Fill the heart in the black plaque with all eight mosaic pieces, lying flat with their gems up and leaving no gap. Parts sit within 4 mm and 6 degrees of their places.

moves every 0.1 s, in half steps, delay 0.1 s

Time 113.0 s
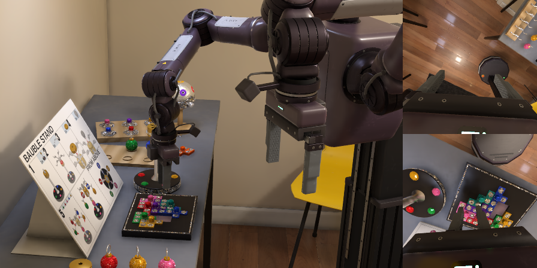C522 R487707675500600500551500414026e513609741 L542614491500600500463500593110e606547532

R577504595499438498500
R565506602501436497500
R551504611500436500500
R534502616500436500500e622480542
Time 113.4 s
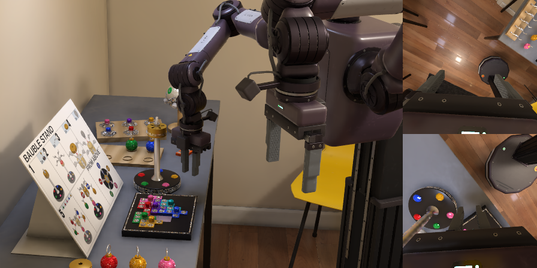C522 R502708697500600500586500448026e539604756 L542614492500600500463500593110e605547532

R518500621500436500500e610486526
R501500620500434500500e584486513
R486500622502434499500
R475500621502436499500
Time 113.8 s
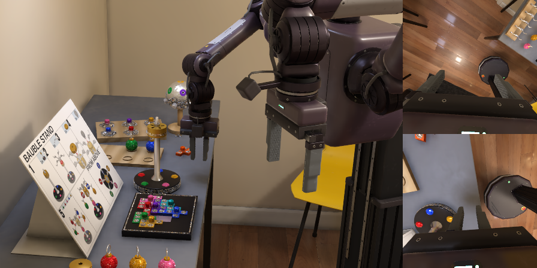C522 R504709728500600500600500502026e558601760 L542614492500600500463500593110e605547532

R469500617500436500500
R464502617501434502500e496496500
R465508614501436502500e482502499
R470518605501440502500
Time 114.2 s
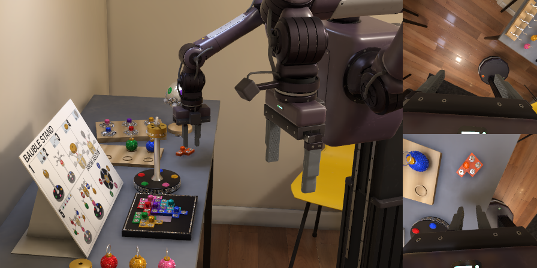C522 R497709751500600500590500543026e558599760 L542614492500600500463500593110e605547532

R473528588501448502500
R484532553502464499500
R494528520502480499500
R500514504501490502500
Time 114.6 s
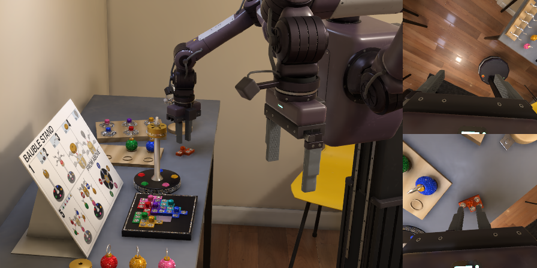C522 R491717767501600500570500572026e549600759 L541614492500600500463500593110e605547532

hold
R504498498
hold
hold
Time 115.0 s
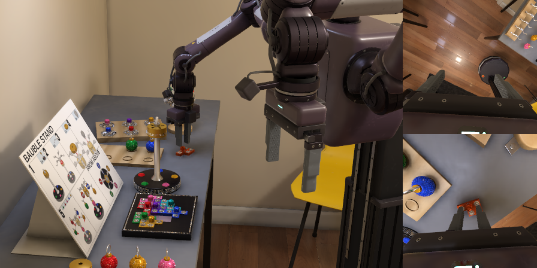C522 R492717767500600500569500573026e549600759 L542614492500600500463500593110e605547532

hold
R501498497
R502496495
hold
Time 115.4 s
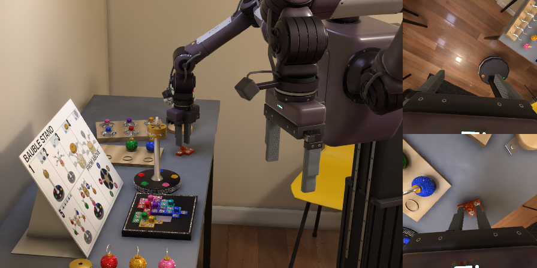C522 R492717767500600500569500573026e549600759 L541614492500600500463500593110e605547532

hold
hold
hold
R500510500
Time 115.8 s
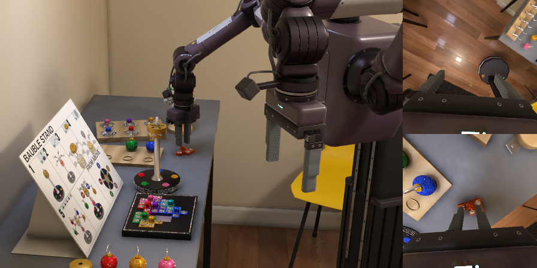C522 R491717767500600500569500573026e549600759 L542614492500600500463500593110e605547532

R499520498
R501520497
R502516499
hold
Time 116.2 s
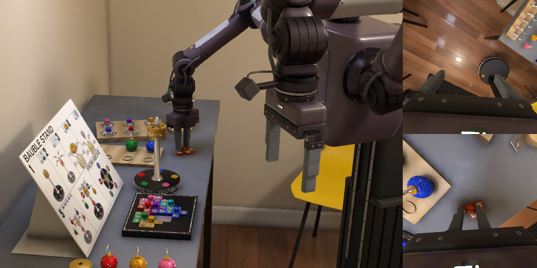C522 R491722766500600500569500573026e546601758 L541614492500600500463500593110e605547532

hold
hold
hold
R502500499500500500474
hold
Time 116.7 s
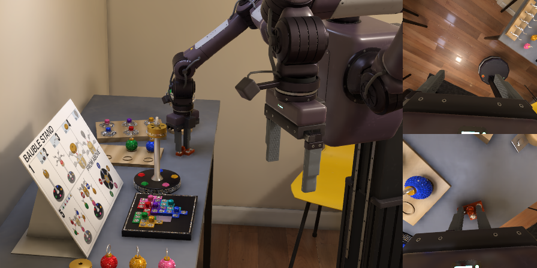C522 R491722766500600500569500573026e546601758 L542614492500600500463500593110e605547532

hold
hold
hold
hold
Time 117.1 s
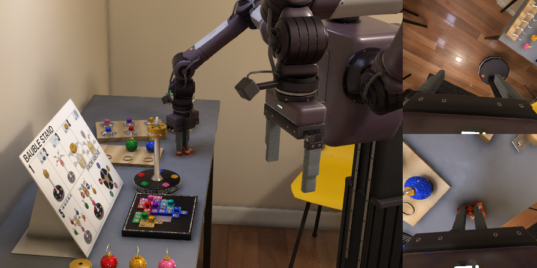C522 R491722766500600500569500573015e546601758 L542614492500600500463500593110e605547532

hold
hold
R502472499
R497444493500504500500
R474428470500514500500
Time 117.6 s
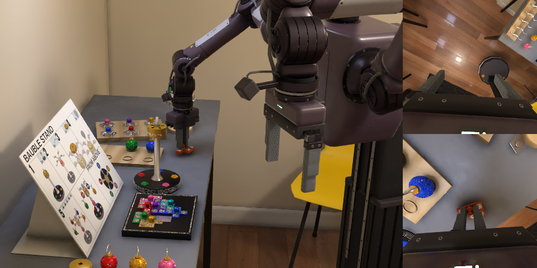C522 R491716766500600500570500572014e549600759 L541614492500600500463500593110e605547532

R446426443500522500500e491510500
R427438423500524500500e464520494
R415454413500526500500
R412468410499526498500
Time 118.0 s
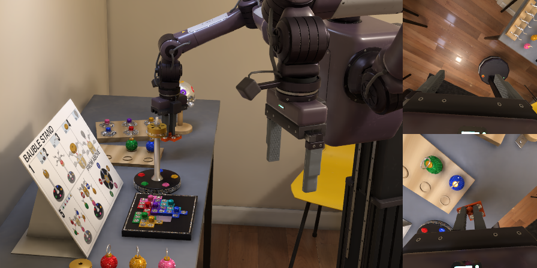C522 R473702748500600500583500556014e543603757 L542614492500600500463500593110e605547532

R411472408500526500500
R417476406500526500500
R425476400500526500500
R438476390501526502500
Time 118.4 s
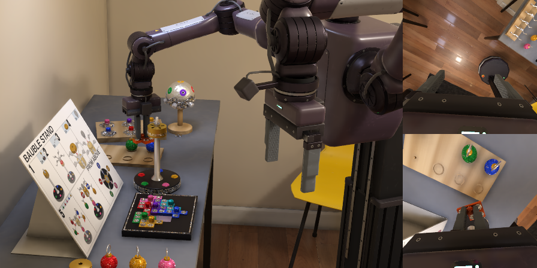C522 R456697729500600500592500540014e524606749 L541614492500600500463500593110e605547532

R454474382501526502500
R479476378500526500500
R500478376500526500500e448496457
R521478375500526500500e456486460
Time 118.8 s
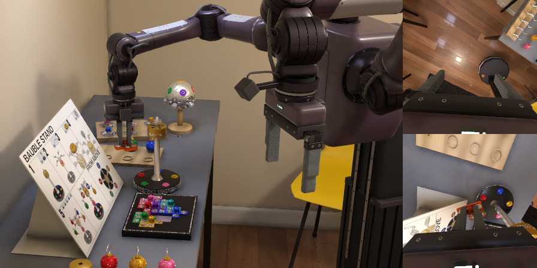C522 R451692699500600500598500518014e511607740 L541614492500600500463500593110e606547532

R541478379498526501500e464476463 Le493500499
R559484386497526499500e468466466 Le494500501
R570488390499528498500e469464464
R574498395500528500500e465466456
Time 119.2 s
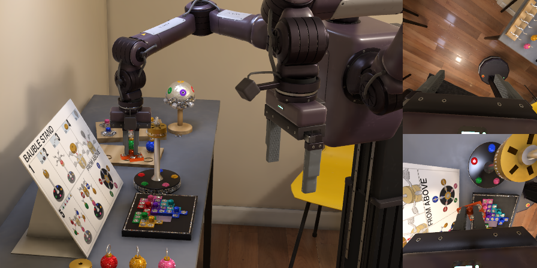C522 R464689673500600500600500498014e505601733 L542614491500600500463500593110e606546532

R573512398500526500500e462470443 Le492502497
R570534401497526499500e458488431
R562556413499526498500
R545574439500526500500
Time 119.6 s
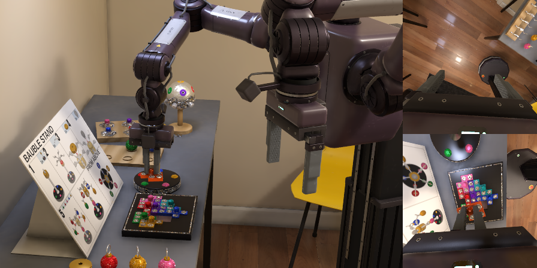C522 R478698652500600501598500478014e496598719 L542614491500600500463500593110e605547532

R530586463498522501500
R515570485497514499500
R505542498498508501500
R501520502
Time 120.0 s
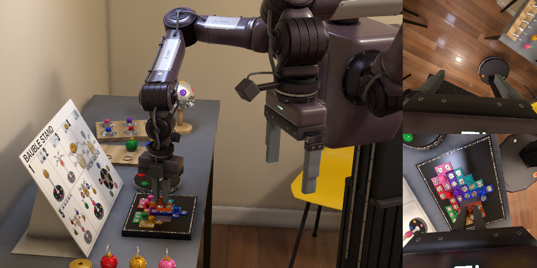C522 R481711649500600500595500469014e493606713 L542614491500600500463500593110e606547532

hold
hold
hold
hold
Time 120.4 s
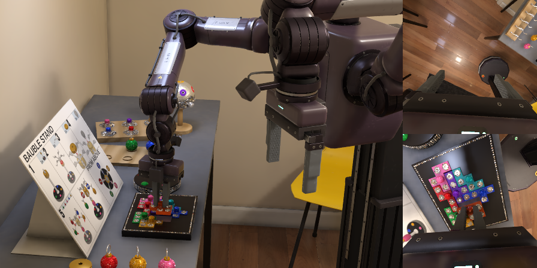C522 R481712649500600500595500469014e493607712 L542614491500600500463500593110e605547532

hold
R502498505500502500500
hold
hold
hold
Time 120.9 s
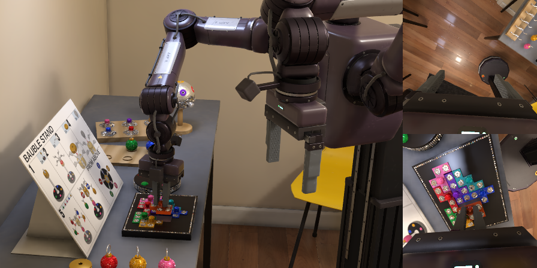C522 R481712649500600500595500468014e493607713 L542614491500600500463500593110e605547532

R501502502
R499506503500498500500
R500510504
R502510504
R501510502
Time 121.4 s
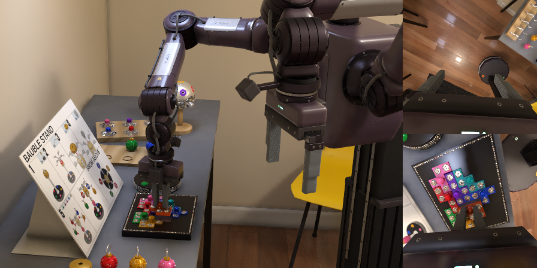C522 R481714650500600500595500469014e493608713 L542614491500600500463500593110e605547532

R501510502
R501510502
R501510502
R503510501
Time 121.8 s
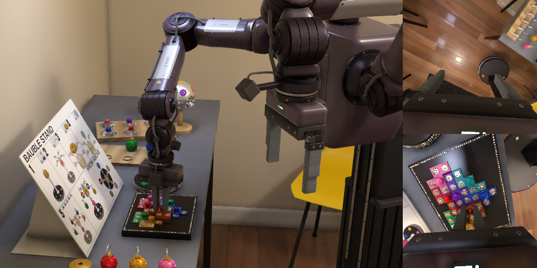C522 R481717649500600500595500469014e492609712 L542614491500600500463500593110e605547532

R503510501
R501506502
R501504502
R501504502
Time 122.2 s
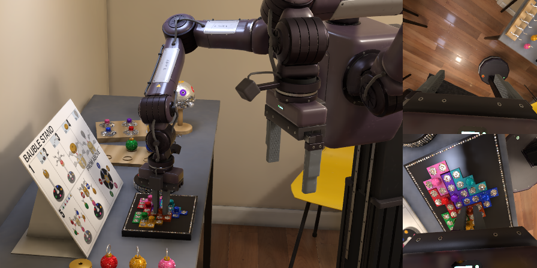C522 R481718649500600500595500469014e492610711 L542614491500600500463500593110e605547532

R503504501
R503502501
hold
hold
R503502501500500500512
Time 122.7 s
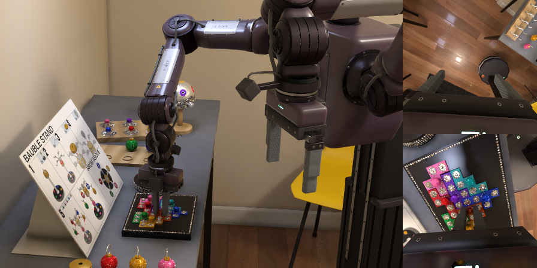C522 R481719650500600500595500469014e492610711 L542614491500600500463500593110e605547532

hold
hold
hold
hold
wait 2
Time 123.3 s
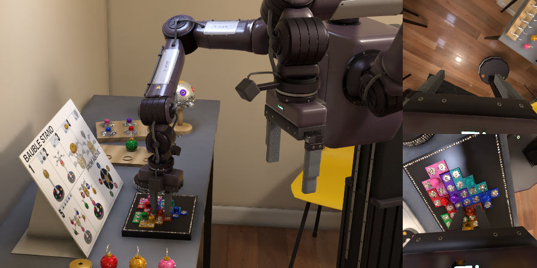C522 R481719649500600500595500469026e492610711 L542614491500600500463500593110e605547532

hold
R501474502
R503446501
R506416499
R513394494
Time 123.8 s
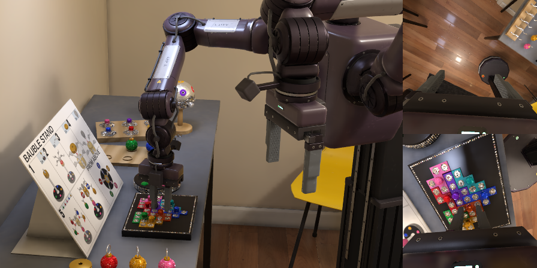C522 R481708649500600500595500469026e493606714 L542614491500600500463500593110e605547532

R524392489e504450509
R533408485e500440491
R530438484e498448486
R524466489e499462487
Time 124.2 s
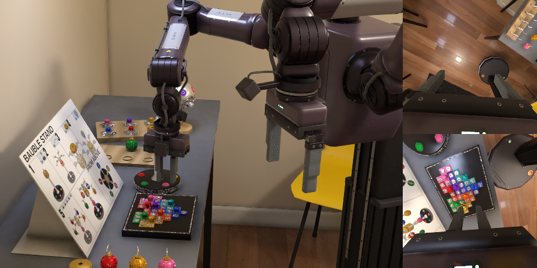C522 R486690646499600500595501469026e494594715 L542614491500600500463500593110e606547532

R514486496e499476487
R504496500
hold
hold
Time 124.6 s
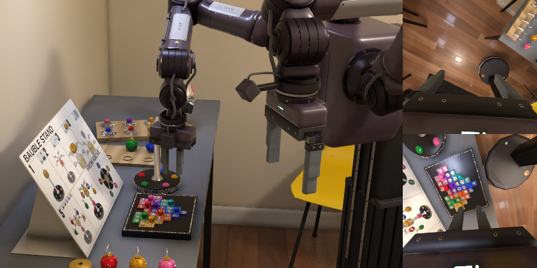C522 R488687645500600500595500468026e494591714 L542614491500600500463500593110e606547532

hold
hold
hold
hold
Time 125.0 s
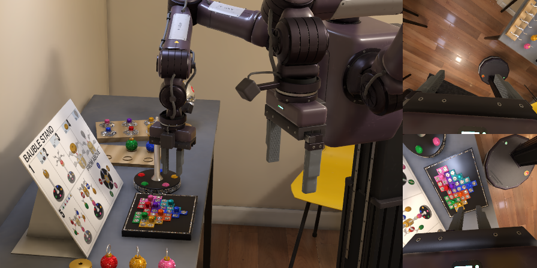C522 R488687645500600500595500469026e494591714 L542614491500600500463500593110e606547532

hold
hold
hold
hold
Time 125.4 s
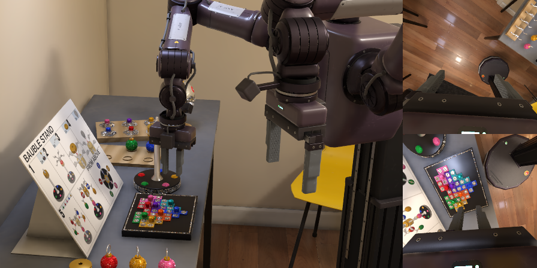C522 R488687645500600500595500469026e494591714 L542614491500600500463500593110e606547532

done
